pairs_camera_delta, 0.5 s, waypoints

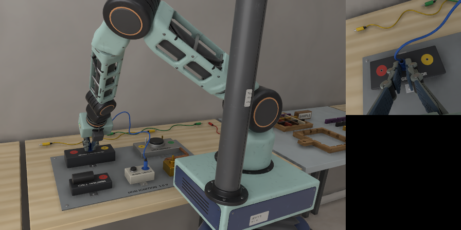R -294 108 1068, -32 53 79, 90 -10 43, 11. Base. Camera 524, 6 -95 -31

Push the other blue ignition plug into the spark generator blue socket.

position x=+0 y=+0 z=+0 rotation rx=-0.1 ry=-0.1 rz=-0.3 grip=+20 | base forward=+0 left=+0 turn_left=+0.0
